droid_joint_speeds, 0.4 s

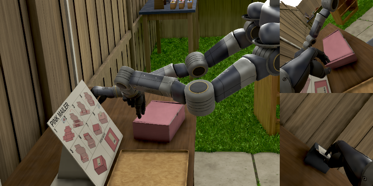R joints -2 64 -30 6 2 13 24, 847 -122 852, 68 11 -72, 71 16 69, 0, tips 16 45 123, 15 67 125, 6 44 68, -10 42 60, -22 40 54. L joints 31 77 -77 57 111 -78 -71, 566 107 916, -1 -9 -100, 5 100 -9, 15, tips 15 -32 124, 23 -62 125, 7 -62 125, -10 -40 66, -22 -39 59. Torso joints 544. Base. Camera 303 1637 1595, 16 -92 -36, -99 -14 -7

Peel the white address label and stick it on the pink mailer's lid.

[0.31, -0.35, -0.20, 0.94, -0.07, -0.51, 0.12, 1.00, 0.000, 0.000, 0.000, 0.000, 0.000, 0.000, 0.000, 0.000, 0.000, 0.000, 0.000, 0.000, 0.000, 0.000, 0.000, 0.01, 0.00, 0.00, 0.01, 0.00, 0.00, 0.01, 0.85, 0.000, 0.000, 0.000, 0.000, 0.000, 0.000, 0.000, 0.000, 0.000, 0.000, 0.000, 0.000, 0.000, 0.000, 0.000, 0.000, 0.000, 0.000, 0.000]
